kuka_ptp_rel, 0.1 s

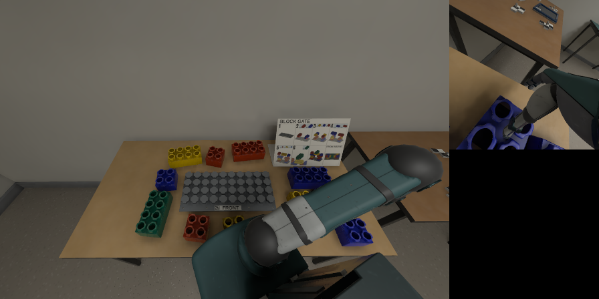R joints 95 52 92 10 30, 39 -617 88, 31 8 -95, -47 -85 -22, 96, tips 15 -12 123, 21 106 124, 4 106 125. Torso joints 627. Base. Camera 11 140 856, 60 -27 -75, -41 -91 0

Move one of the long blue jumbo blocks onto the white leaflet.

PTP_REL {A1 0.05, A2 0.62, A3 -0.25, A4 -0.36, A5 -0.04}
